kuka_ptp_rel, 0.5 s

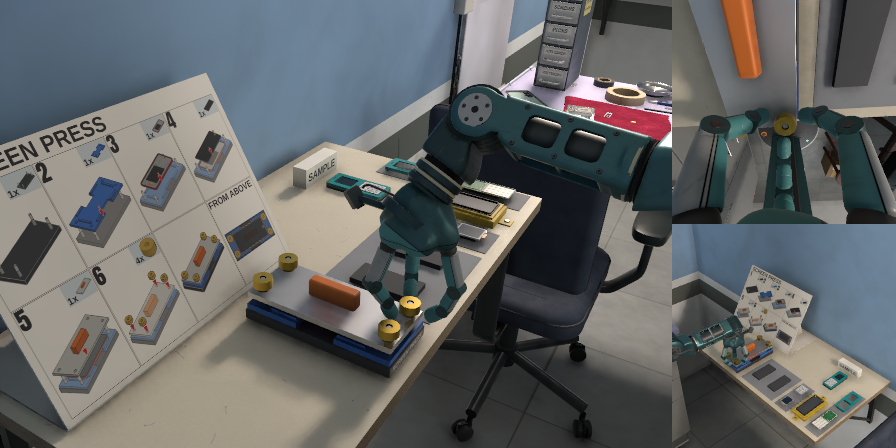R joints -9 15 78 36 -75 114, 485 126 903, 0 0 -100, -33 -94 0, 39, tips 0 -28 152, 24 14 153, -24 14 152. Torso joints 839. Base. Camera 81 675 1392, 61 -62 -49, -70 -71 3

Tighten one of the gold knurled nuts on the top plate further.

PTP_REL {A1 0.68, A2 6.23, A3 -3.59, A4 4.12, A5 -18.90, A6 -19.82}
GRIP(39.9)
